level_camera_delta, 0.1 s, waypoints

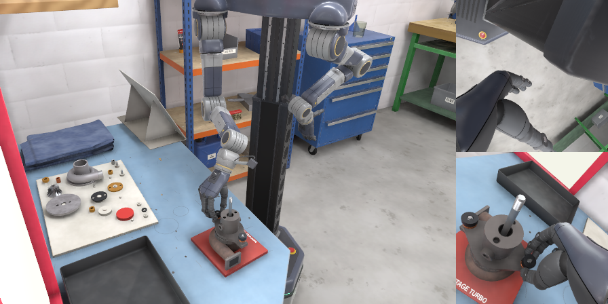R -11 771 933, 10 99 -10, -71 0 -71, 21, tips 15 27 125, 24 63 126, 7 62 126, -10 40 66, -22 39 59. L 397 680 1441, 73 14 67, 27 -96 -10, 96, tips 15 12 123, 21 -106 124, 4 -106 125, -13 -107 122, -28 -104 102. Base. Camera 869, 2 50 86, 100 -3 0

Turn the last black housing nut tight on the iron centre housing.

R500501500500501500483t501515496i499493498m499491496r500501498l500500499 L500500500499500500500 B500500500
